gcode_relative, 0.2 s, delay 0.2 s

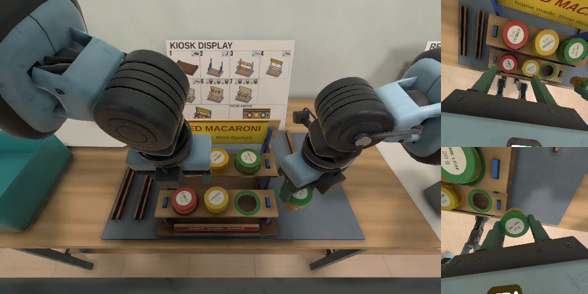R 364 -162 152, 1 0 -100, 39 -92 0, 55. L 367 69 202, 20 0 -98, 0 -100 0, 74. Base. Head 0 50. Camera 176 -1 519, 64 0 -77, 0 -100 0

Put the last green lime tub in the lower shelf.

T1 G91 G1 X4.1 Y32.8 Z-2.5 A-0.2 B0.1 C-7.8 S45.4
T2 G91 G1 X-4.1 Y41.7 Z10.6 A0.1 B0.7 C-0.2 S74.2
